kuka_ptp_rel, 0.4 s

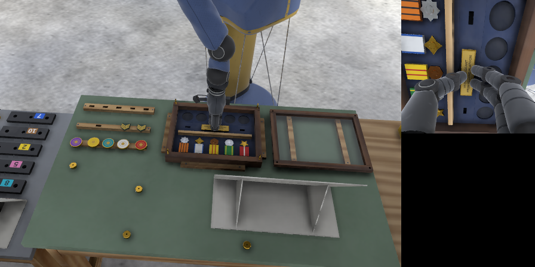R joints -14 128 -21 121 -41 15 -15, 496 -645 44, -1 1 -100, -77 64 1, 6, tips 0 -14 176, 15 15 178, -15 15 178. Torso joints 631. Base. Camera 1185 -1227 1094, -50 38 -78, 59 81 1

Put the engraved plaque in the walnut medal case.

PTP_REL {A1 1.33, A2 0.76, A3 -0.22, A4 0.19, A5 -0.48, A6 1.12, A7 0.03}
GRIP(27.9)
SET_thumb({thumb_x 0.0, thumb_y -7.7, thumb_z 1.0})
SET_index({index_x 0.0, index_y 4.4, index_z 0.4})
SET_middle({middle_x 0.0, middle_y 4.8, middle_z 0.1})
